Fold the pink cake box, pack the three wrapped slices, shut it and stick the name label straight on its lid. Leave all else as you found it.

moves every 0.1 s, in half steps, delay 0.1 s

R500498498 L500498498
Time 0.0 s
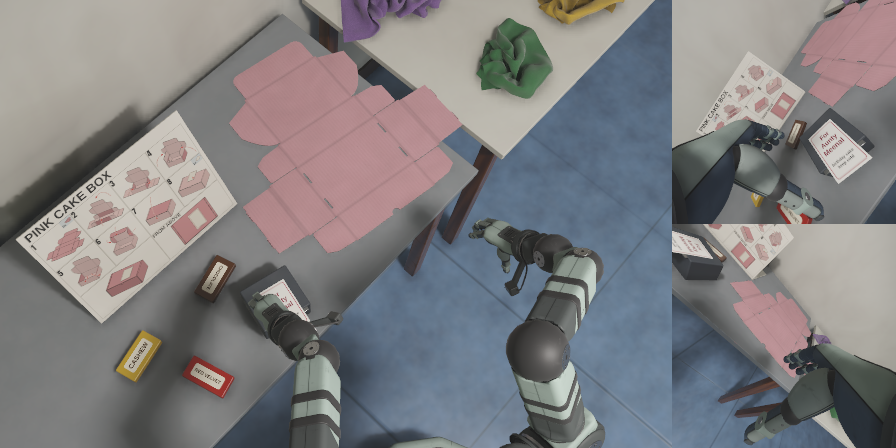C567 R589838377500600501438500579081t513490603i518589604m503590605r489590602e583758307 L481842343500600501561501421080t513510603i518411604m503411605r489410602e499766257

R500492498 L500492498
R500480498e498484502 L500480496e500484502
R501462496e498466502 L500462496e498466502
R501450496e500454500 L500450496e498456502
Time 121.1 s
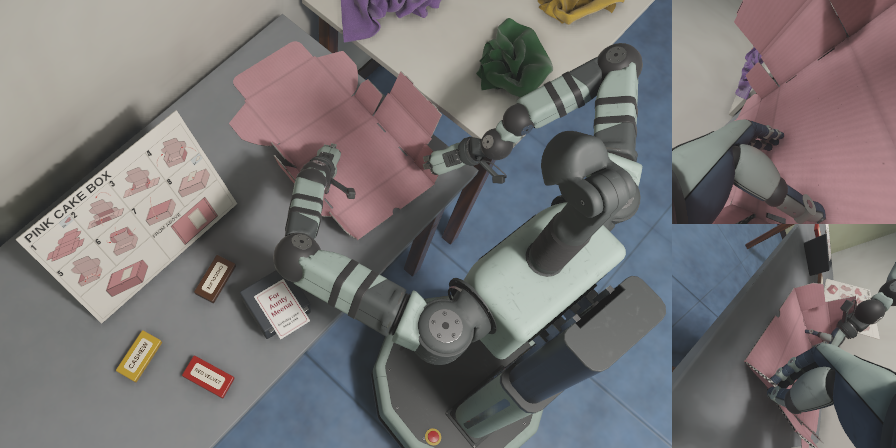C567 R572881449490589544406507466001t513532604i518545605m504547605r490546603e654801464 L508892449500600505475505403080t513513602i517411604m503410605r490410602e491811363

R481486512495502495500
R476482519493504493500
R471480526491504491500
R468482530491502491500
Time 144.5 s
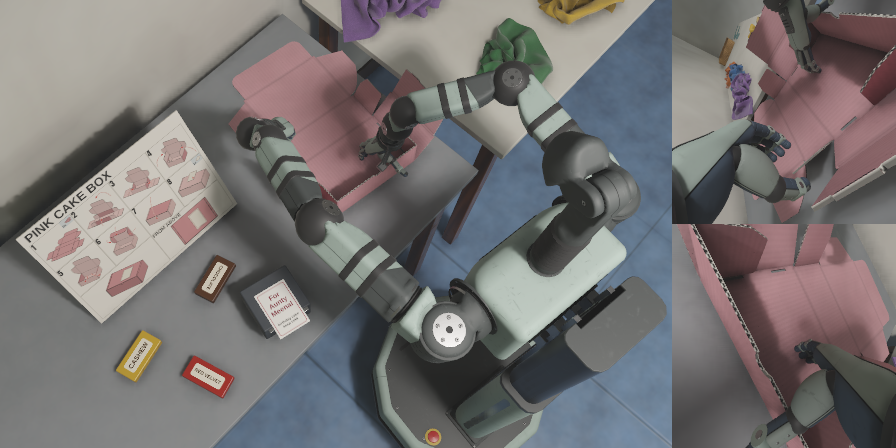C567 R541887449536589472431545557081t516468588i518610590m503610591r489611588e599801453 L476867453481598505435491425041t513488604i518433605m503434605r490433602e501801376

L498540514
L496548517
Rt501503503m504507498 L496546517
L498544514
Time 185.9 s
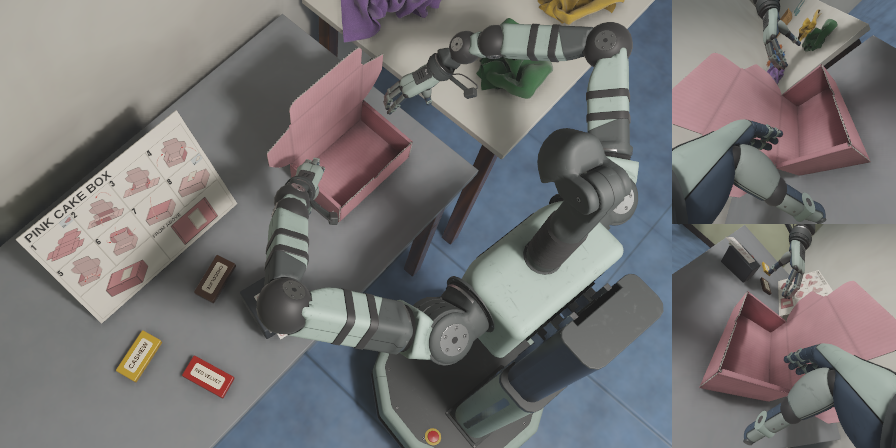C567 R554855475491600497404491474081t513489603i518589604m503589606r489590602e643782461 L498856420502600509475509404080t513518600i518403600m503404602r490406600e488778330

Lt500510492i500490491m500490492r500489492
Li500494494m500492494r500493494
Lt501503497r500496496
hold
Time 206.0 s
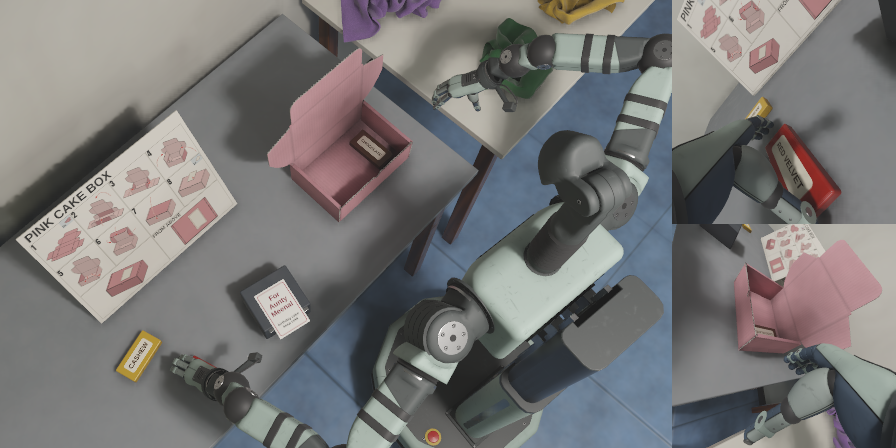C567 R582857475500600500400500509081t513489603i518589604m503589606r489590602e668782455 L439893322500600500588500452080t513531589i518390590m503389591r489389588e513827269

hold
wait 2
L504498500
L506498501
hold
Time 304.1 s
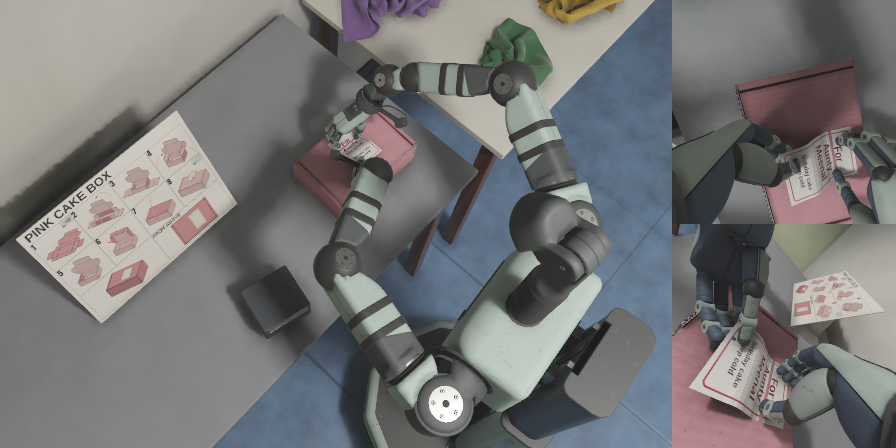C567 R517871461497600499408497461036t512515604i517564605m504563605r490564602e596789444 L525868443507545589516411544000t513466604i518456606m504457605r490462602e510800354

R503508496
hold
R504510498
Rm500501500
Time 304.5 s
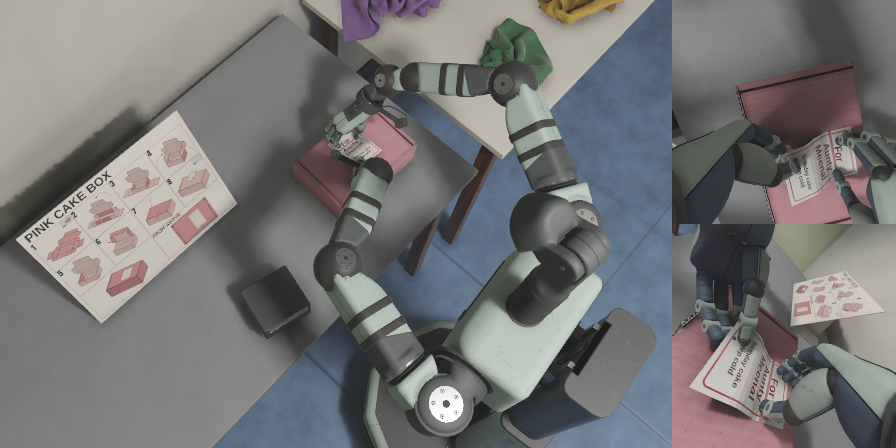C567 R517871461497600499408497461036t513515604i517564605m504563605r490564602e596789444 L525867443507545589516411544000t513467604i518456606m504457605r490462602e510800354

R503512496
Rm499501500
hold
hold
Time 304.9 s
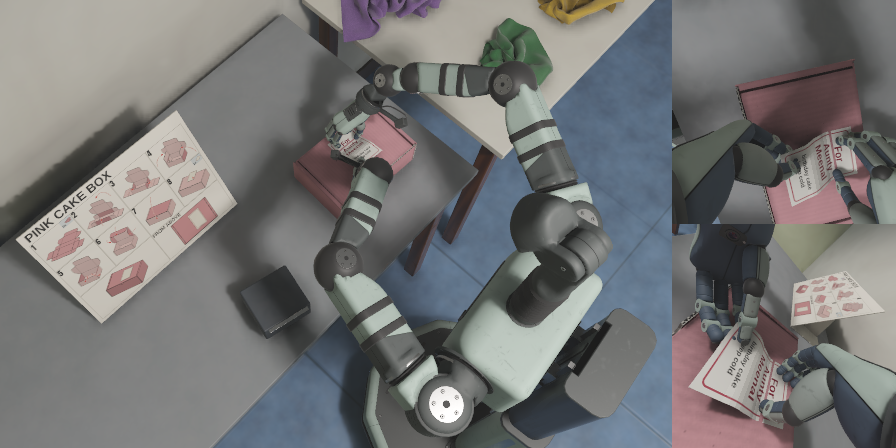C567 R517871461497600499408497461036t512515604i517564605m503564605r490564602e596789444 L525867443507545589516411544000t513467604i518456606m504457605r490462602e510800354

hold
R504512498t501501501 L498498498t500498499i500502499m500501499
Lt501500500i500499500m500501500
L498498498t500501500m500499500r500499500
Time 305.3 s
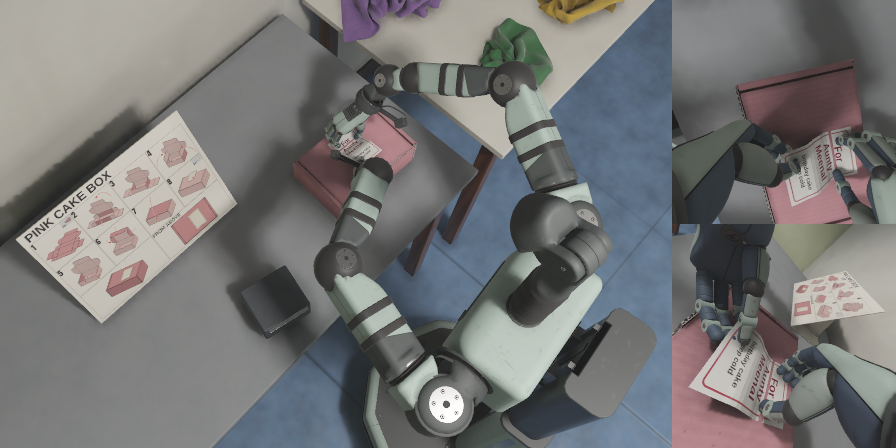C567 R517871461497600499408497461036t513515605i517564605m503564605r490564602e595789444 L525867443507545589516411544000t513467604i518456606m504457605r490462602e510800354

L496498500
L496496500t500501500i500499500m500498500r500498500
Rm501500500 L498494500t500502500i500498500m500498500r500498500
R503512496 L498492498t500505500i500493500m500494500r500494500
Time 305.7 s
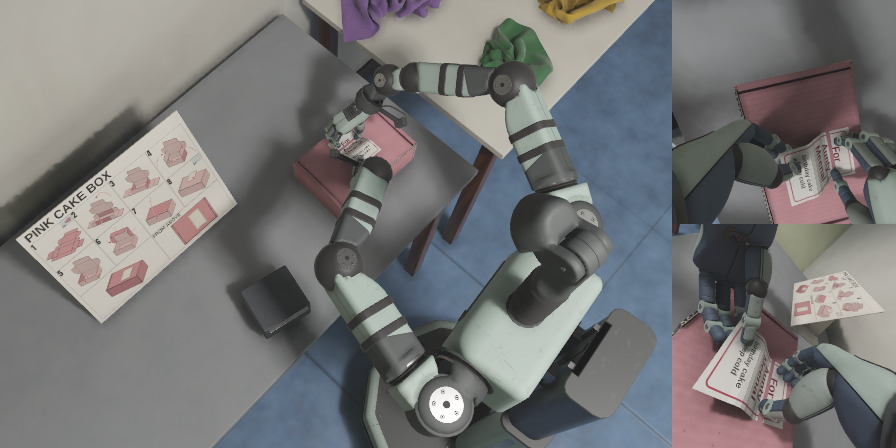C567 R517871461497600499408497461036t513515605i517564605m503564605r490564602e595789444 L525867443507545589516411544001t513468604i518455606m504455605r490461602e511800354

L498492498t500509500i500487499m500490500r500486502
Lt500511500i500485499m500489500r500484501
Li500483498m500490500r500489500
L496498497i499487499r500493499
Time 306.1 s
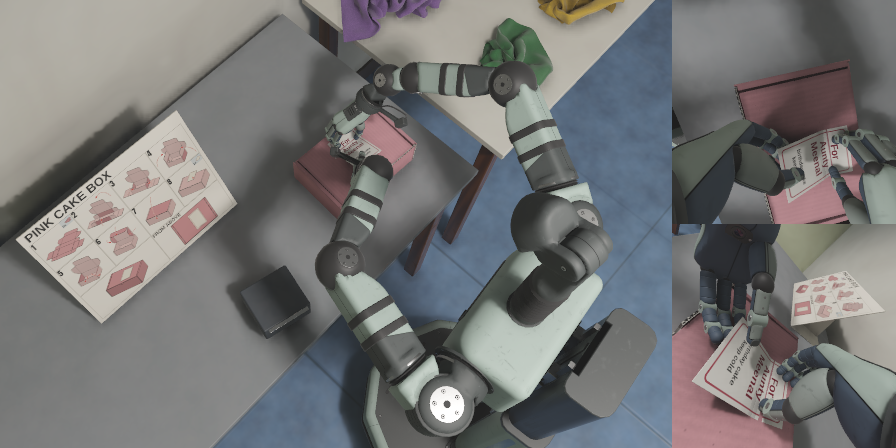C567 R517871461497600499408497461035t513516605i517564605m504564605r490564602e595789444 L525866443507545589516412544023t513478604i518441604m504444605r490446603e511799354

Li500498500r500495499
Rt500500499 Li500504501
Rt499500499 Li500507501
L502500500i500504501
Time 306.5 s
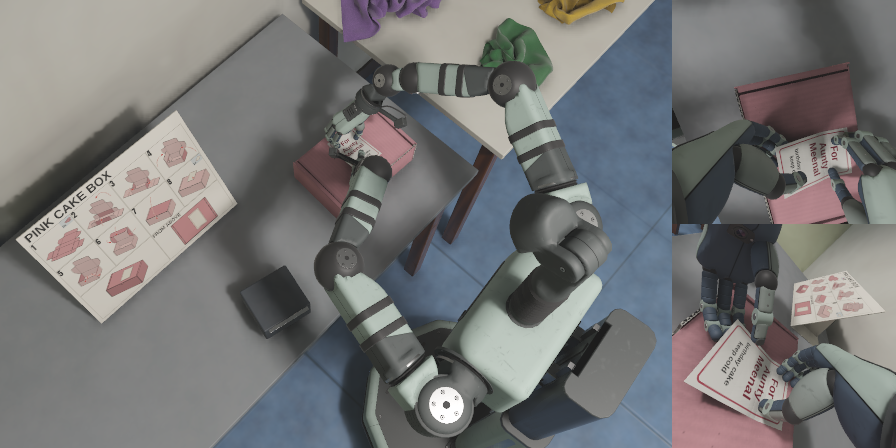C567 R517871460497600499408497461036t513515604i517564605m504564605r490564602e595789444 L525866443507545589516412544028t513481604i518439605m504441605r490441602e511799354

Rt499500500
L500500500t500499500
hold
Rt500505500i500497500m500499500
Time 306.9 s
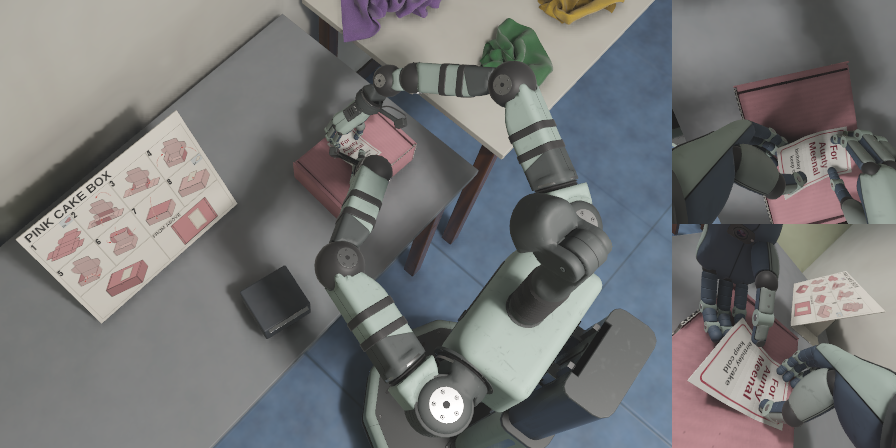C567 R517871460497600499408497461036t513515604i517564605m504564605r490564602e596789444 L525866444507545589516411544026t513480604i518441605m504441605r490441602e511799354

R504512498t500509499i500495499m500498499
Rt500510499m500497500 L500498496
Rt500509499 L499498490
Rt499498501i500504501m500501501 L498498484
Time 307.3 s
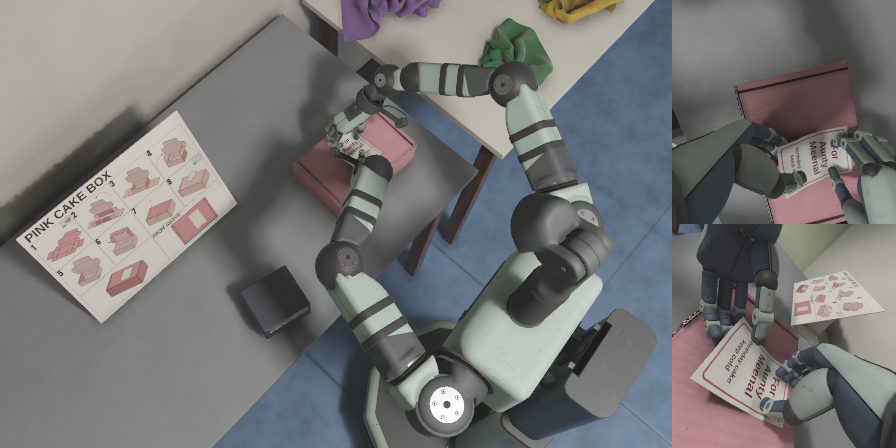C567 R518871461497600499408497461030t513517604i517559604m504562605r490564602e596789444 L525866443507545589516412544026t513480604i518441605m504441605r490441602e510799354

Rt499497501m500502501 L496500480
Rt499496501m499503501 L496500486
hold
Rm499503500
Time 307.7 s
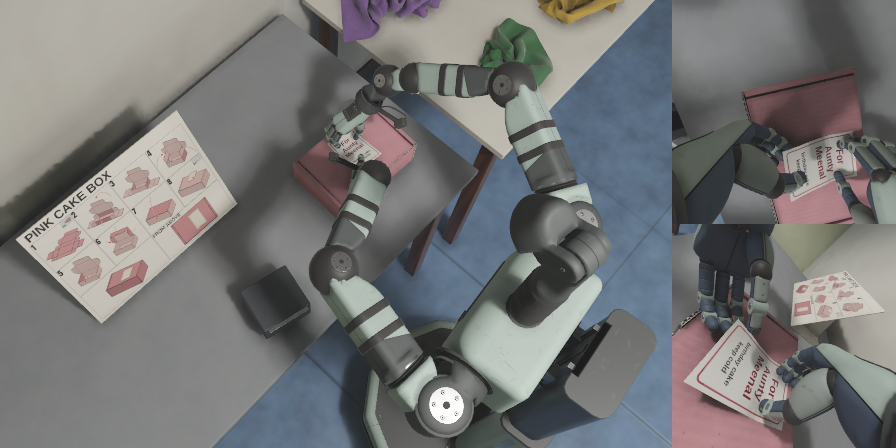C567 R517871460497600499408497461036t513515604i517563605m503563605r490564602e595789444 L524866440507545589516411544026t513480604i518441605m504441605r490441602e508799352

hold
Rm500502500 L500500496
L497500490
Rm501499500 L496498480
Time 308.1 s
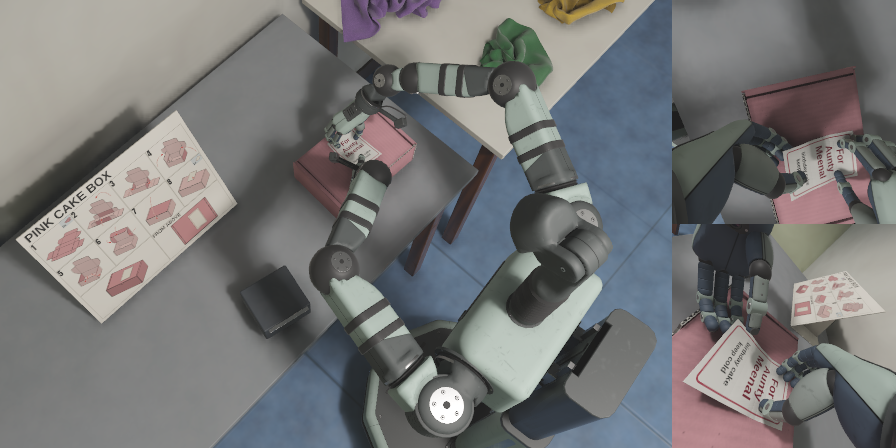C567 R517871460497600499408497461036t513515604i517563605m503565605r490564602e595789444 L524866440507545589516411544026t513480604i518441605m504441605r490441602e508799352

Rt498498500 L497496472
L497490462
Rm500499500 L494484452
Rt498499501 L493474442
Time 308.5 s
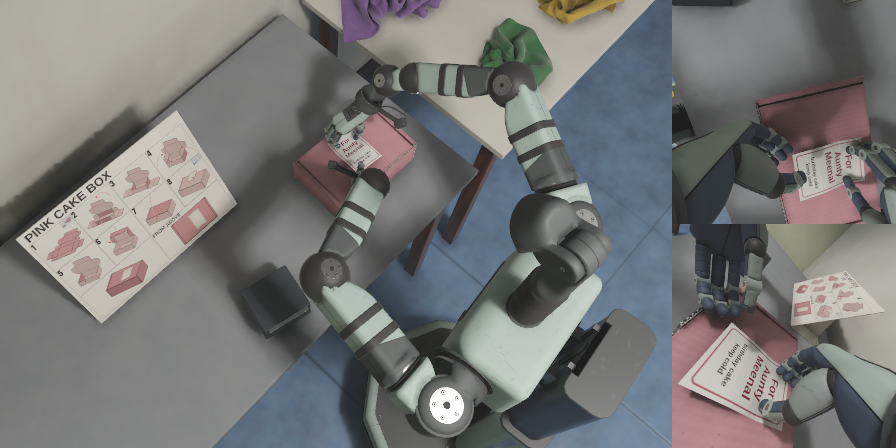C567 R517871460497600499408497461036t513515604i517563605m504564605r490564602e595789444 L524864432507545589516411544026t513480604i518441605m504441605r490441602e502797347

L492462435
Rm500499500 L491454429
L493452428
L493452428
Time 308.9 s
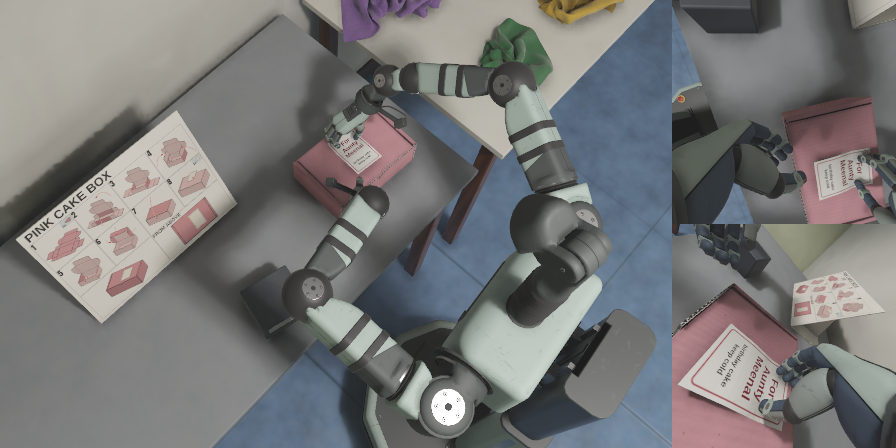C567 R517871460497600499408497461036t513515605i517563605m503563605r490564602e595789444 L523855418507545589516411543026t513480604i518441605m504441605r490441602e495791336

L491454431
Rm500501500 L494468450
L497486478
Rt499499500
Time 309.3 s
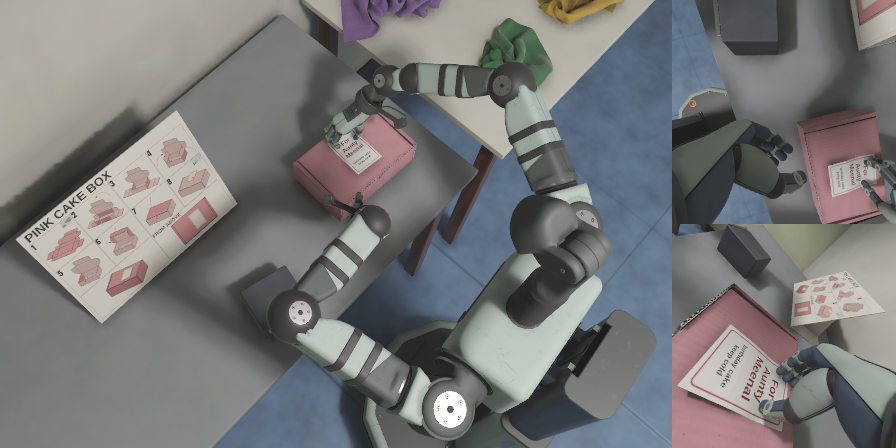C567 R517871460497600499408497461036t512515605i517563605m503564605r490564602e595789444 L522848408507545589516411543026t513480604i518441605m504441605r490441602e491786328

hold
hold
hold
Rt498499500
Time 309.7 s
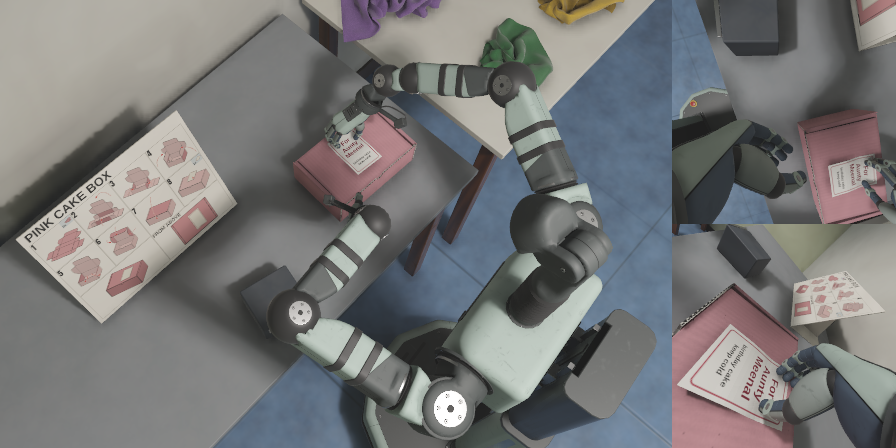C567 R517871460497600499408497461036t513515605i517563605m503564605r490564602e595789444 L522849408507545589516411544026t513480604i518441605m504441605r490441602e491786328

R506512499
hold
hold
L500500498
R511510491t499498500
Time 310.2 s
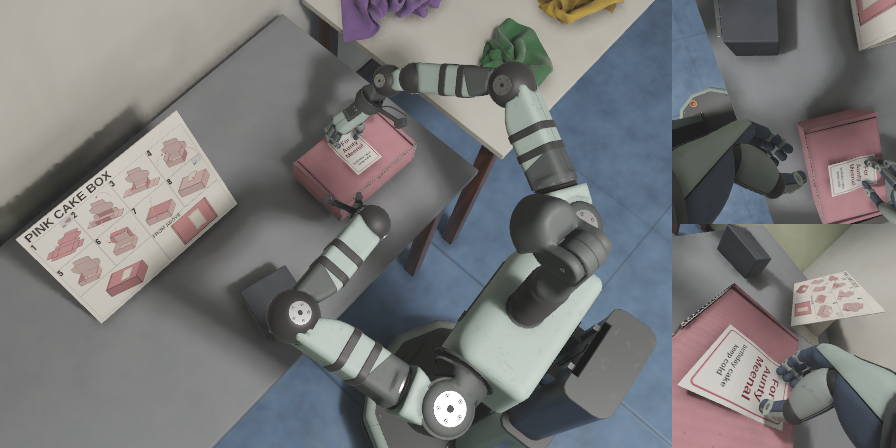C567 R517871460497600499408497461036t513515605i517563605m503564605r490564602e595789444 L522849408507545589516411544026t513480604i518441605m504441605r490441602e491786328

R520510481
R527510474
R530508470
R530508468t506496501 L502498498
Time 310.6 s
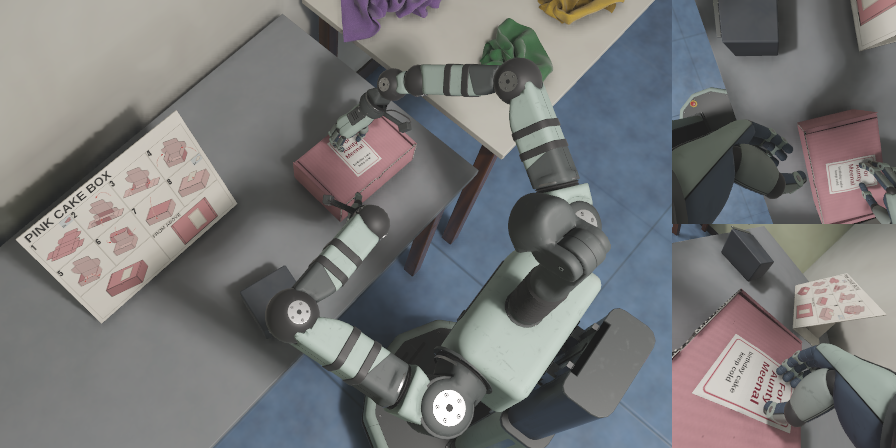C567 R521871457497600499408497461035t508516604i517563605m503564605r490564602e599786444 L521849408507545589516411544026t513480604i518441605m504441605r490441602e491786328

R529508470t506496501
R527508472t507497501
R527508472
R529508470t506498500
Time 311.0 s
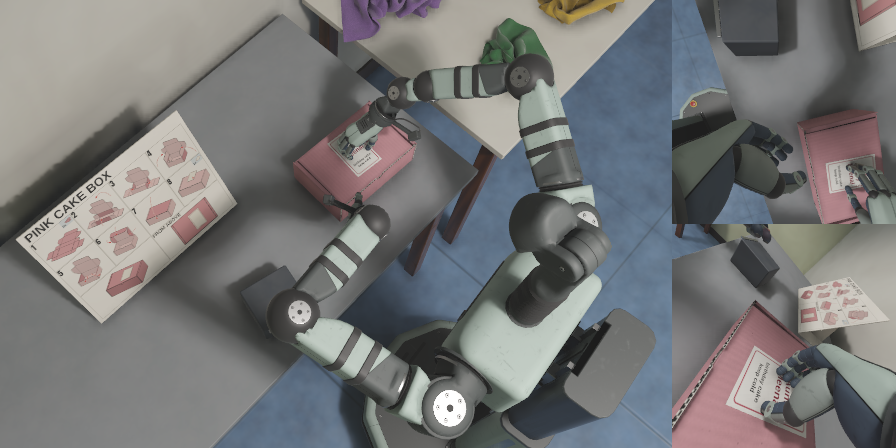C567 R526871451497600499408497461036t511515604i517563605m503564605r490564602e604783444 L521849408507545589516411544026t513480604i518441605m504441605r490441602e491786328

R529508470
R529508470t505498500
R529506470
R521506477t504498501
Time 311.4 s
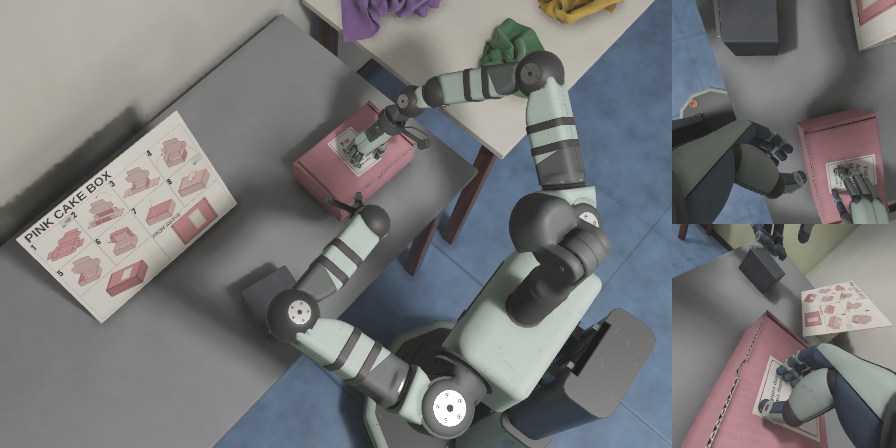C567 R531872446497600499408497461036t514514604i517563605m503564605r490564602e608781444 L522849408507545589516411544026t513480604i518441605m504441605r490441602e491786328

hold
R505506495500500500500t501499501m500500501
hold
Rt500498500i500502500m500501500r500501500 Lt500501500i500499500m500499500r500499500
R504496498t500494500i500505500m500505500r500505500 L500496496t500505500i500496500m500495500r500495500
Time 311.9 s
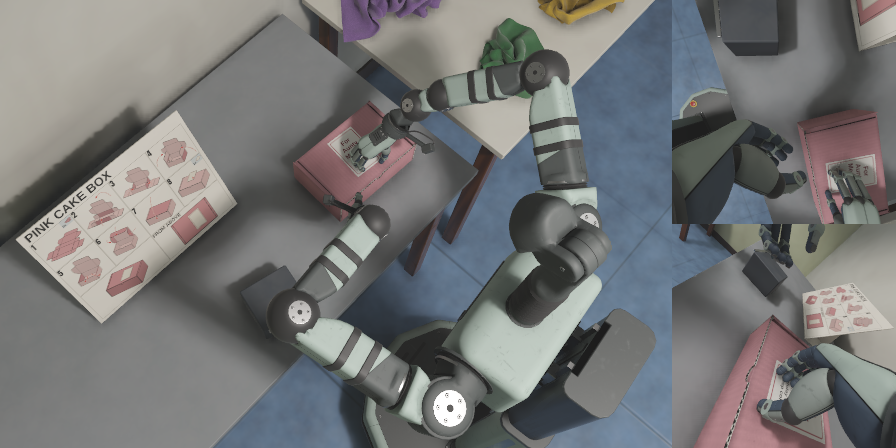C567 R531872445497600499408497461037t515514605i517564605m503564605r490564602e609781444 L522849408507545589516411544026t513480604i518441605m504441605r490441602e491786328

R506484497t500490500i500508500m500510500r500508500 L499490494t500508500i500492500m500492500r500492500
R511468505500502500500t499487500i500511500m500513500r500511500 L501486490t500511500i500490500m500490500r500489500
R522458513500506500500t498489500i500511500m500512500r500511500 L500486488t500512500i500489500m500489500r500489500
R542446531500512500500t498490500i500512500m500511500r500511500 L501486490t500512500i500489500m500489500r500488500
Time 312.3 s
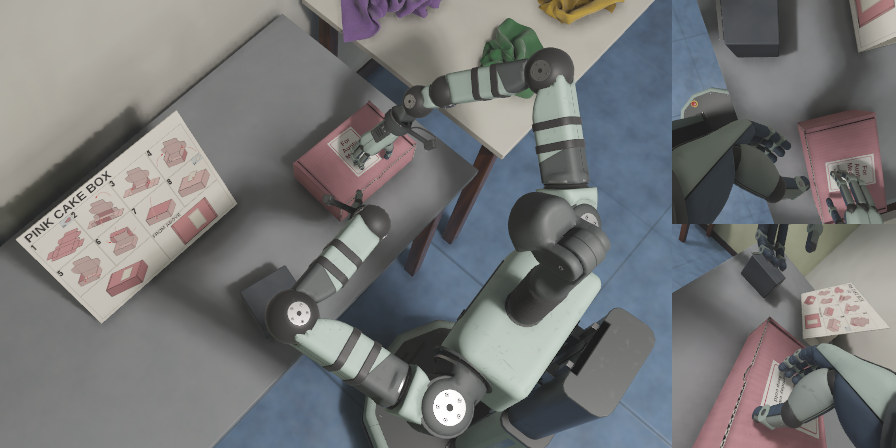C567 R534867447497600499407497463061t514502605i518575606m503576605r490575602e613777443 L521847407507545589516411544046t513490604i518431605m504431605r490430602e491784326

R565438550502518498500t499491499i500510500m500510500r500511500 L501488492t500512500i500488500m500488500r500489500
R578434563501520496500t500491499i500510499m500510500r500511500 L501488492t500512500i500488500m500488500r500488500
R583434564500520496500i500507499 L501486490t500512499i500491500m500488500r500491500
R581432566500522498500t500496499r500505500e572486479 L501486490t500510499i500493499m500490500r500493500
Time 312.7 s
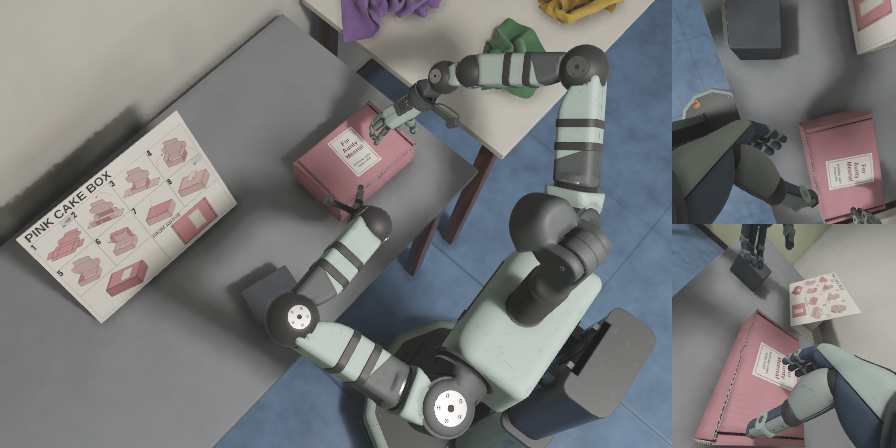C567 R549853460498600499403498476081t513491604i518588605m503588606r490588602e629772440 L521844406507545589516411544076t513505604i518416606m504416606r490416602e491783325

R579434565502522498500e562490478 L499488490i500495499r500495500
R556452545501514496500e538492483 L499492492r500495500
R524478517e509494495 Lr500497500
R504494501
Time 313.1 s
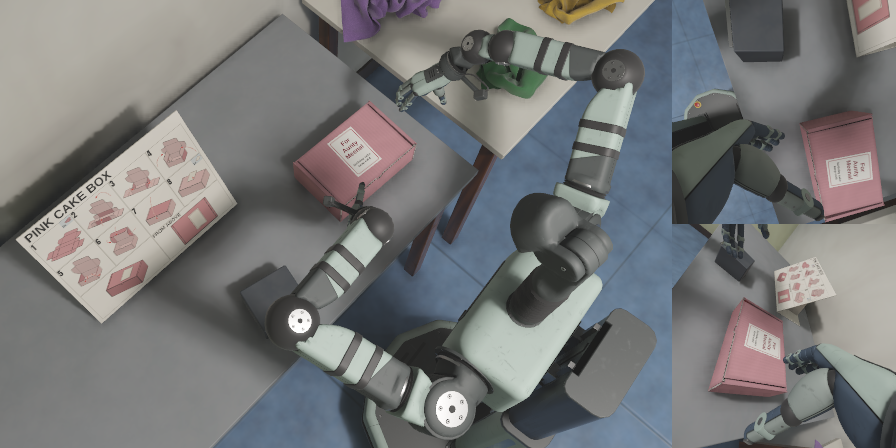C567 R560844469499600500401499486081t513490603i518588605m503589605r490590602e639770437 L522842404507545589516411544080t513511603i518411604m504410606r490410602e491782324

L498500498
hold
hold
hold
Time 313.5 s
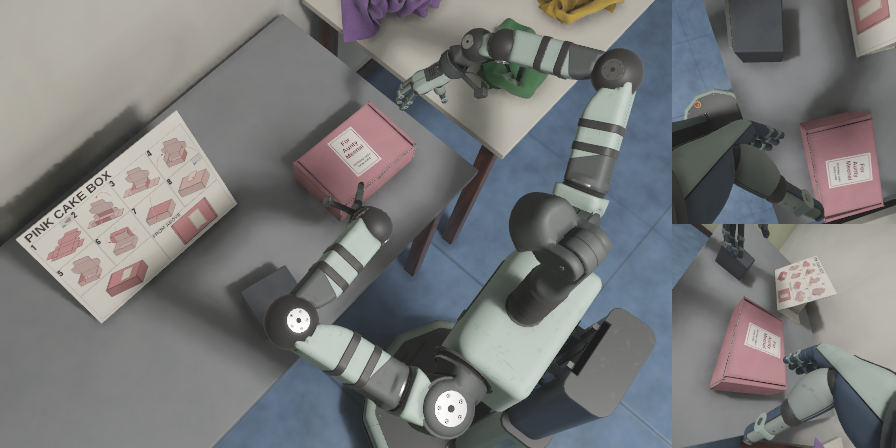C567 R560844470500600500401500486081t513490603i518588605m503589605r490590602e639770437 L521842405507545589516411544080t513511603i518411604m504410606r490410602e491782324

L503496496
hold
hold
hold
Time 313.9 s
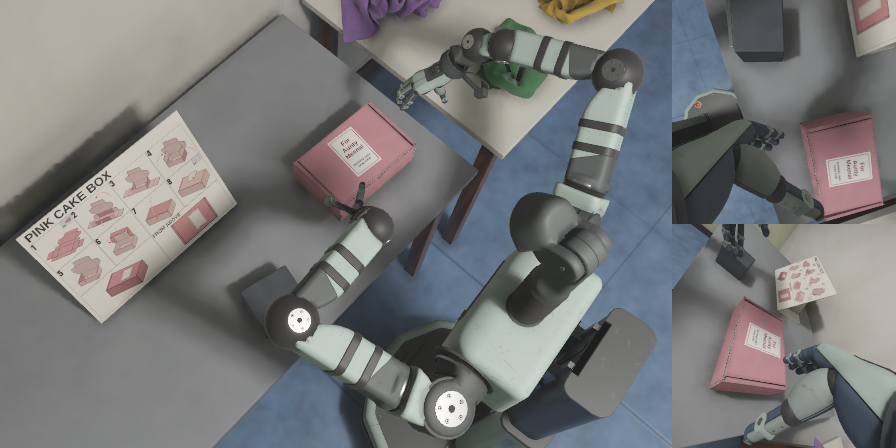C567 R560844470500600500401500486081t513490603i518588605m503589605r490590602e639770437 L522842404507545589516411544080t513511603i518411604m504410606r490410602e491781324

hold
hold
hold
hold
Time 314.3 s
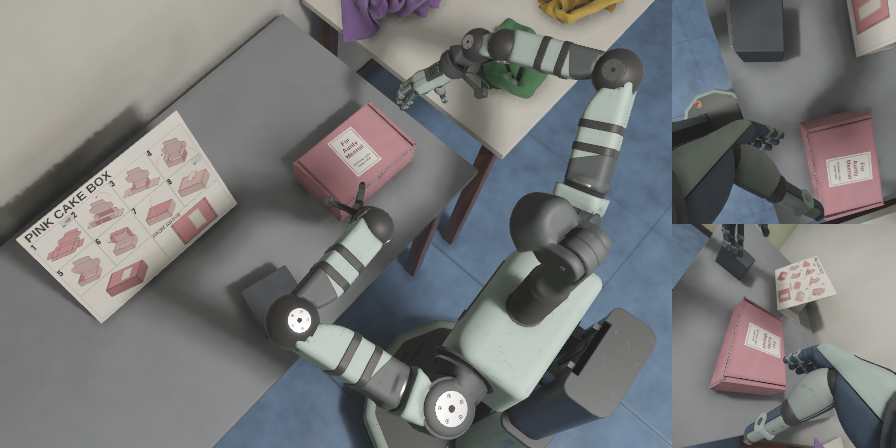C567 R560844470500600500401500486081t513490603i518588605m503589605r490590602e639770437 L522842404507545589516411544080t513511603i518411604m504410606r490410602e491781324

hold
hold
hold
hold
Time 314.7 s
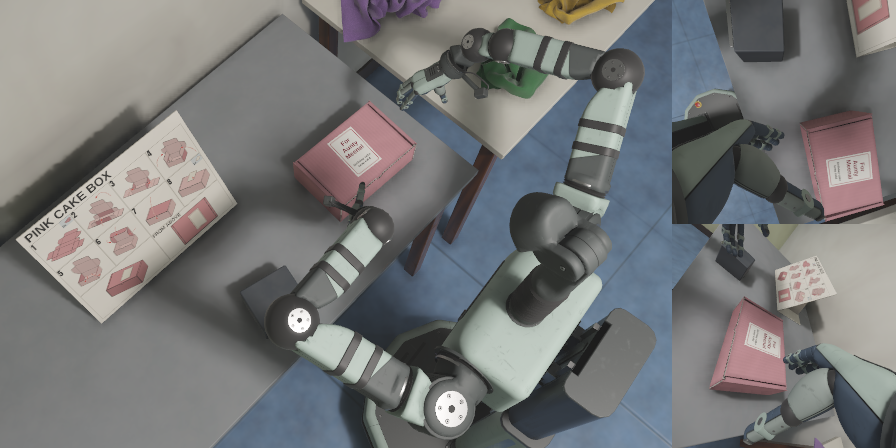C567 R560844470500600500401500486081t513490603i518588605m503589605r490590602e639770437 L522842404507545589516411544080t513511603i518411604m504410606r490410602e491781324

done
